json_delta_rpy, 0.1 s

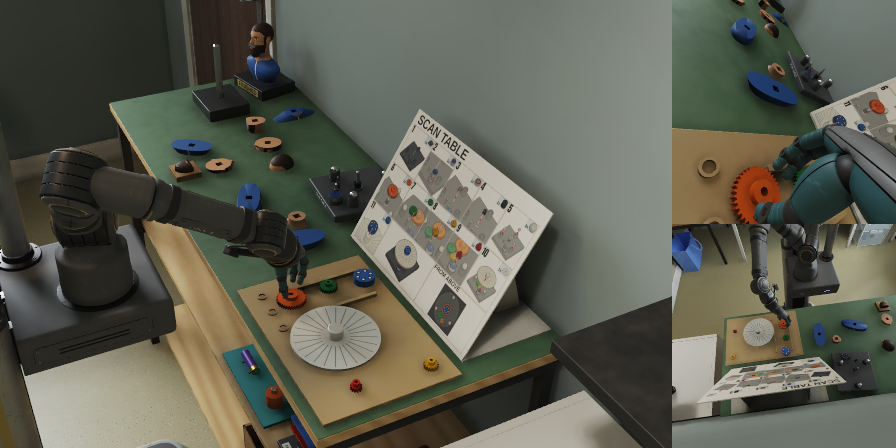R 378 -172 44, 0 0 -100, 76 65 0, 34, tips 13 16 105, 20 62 105, 5 63 105. Base. Camera -102 -1350 1037, 36 75 -56, 90 -44 0

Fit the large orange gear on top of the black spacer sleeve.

{"arm": {"position": {"x": 0.1, "y": 0.3, "z": -2.1}}}
